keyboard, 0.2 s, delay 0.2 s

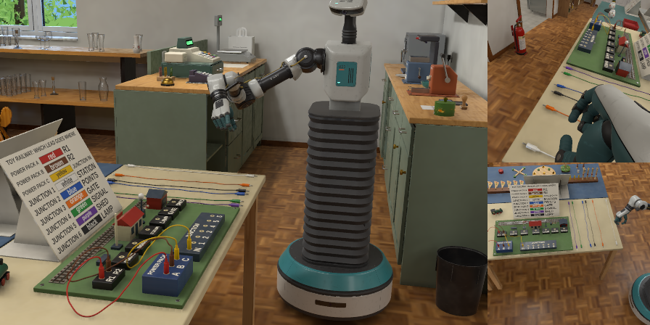R -26 477 2200, 43 90 -8, -19 0 -98, 9, tips 17 29 107, 18 64 108, 6 43 74, -10 41 66, -21 39 60. Base. Camera 1416, 1 26 96, 100 -2 0

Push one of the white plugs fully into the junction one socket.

> f1 s2
